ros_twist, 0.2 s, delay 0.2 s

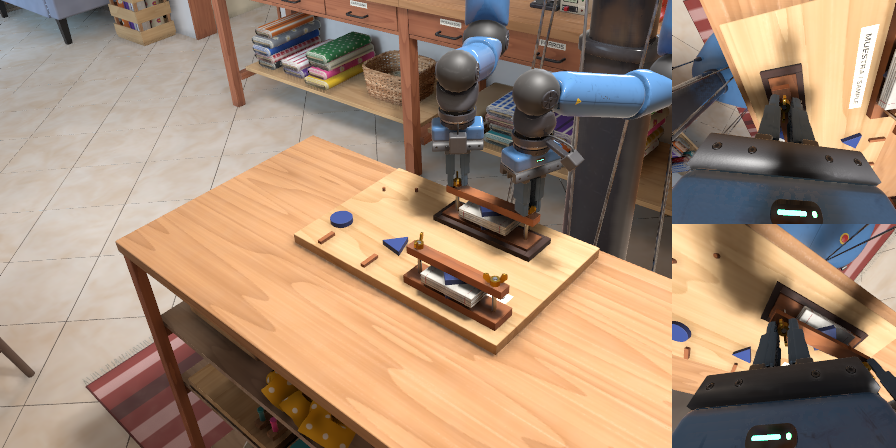R 394 -64 120, 0 0 -100, -62 78 0, 16. L 396 96 119, 0 0 -100, 93 -37 0, 16. Base. Camera 1324 639 837, -53 -62 -57, -71 70 -10

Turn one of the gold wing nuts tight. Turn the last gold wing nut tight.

right_twist: {linear: {x: 0.000, y: 0.000, z: 0.000}, angular: {x: 0.00, y: 0.01, z: -1.62}}
right_gripper: {position: 0.045}
left_twist: {linear: {x: 0.000, y: 0.000, z: 0.000}, angular: {x: 0.00, y: -0.02, z: -1.62}}
left_gripper: {position: 0.045}
cmd_vel: {linear: {x: 0.000, y: 0.000}, angular: {z: 0.00}}
